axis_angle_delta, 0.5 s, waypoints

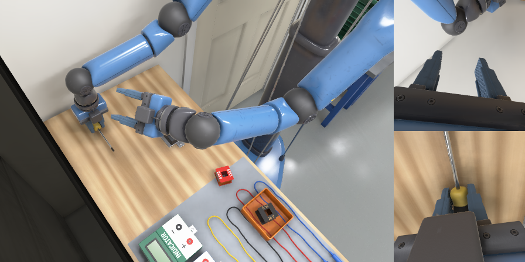R 637 -301 40, 0 0 -100, 99 -11 0, 27. L 621 -130 319, 30 -92 -26, 65 39 -65, 54. Base. Camera 834 271 911, -43 -32 -85, -71 70 9

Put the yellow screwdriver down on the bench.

right position: 0.0 0.1 -1.2; rotation: 0.84 -0.35 -0.42 0.5; gripper: 0.0
left position: 0.0 0.0 -0.1; rotation: 0.98 0.07 -0.19 0.6
base: 0.0 0.0 0.0
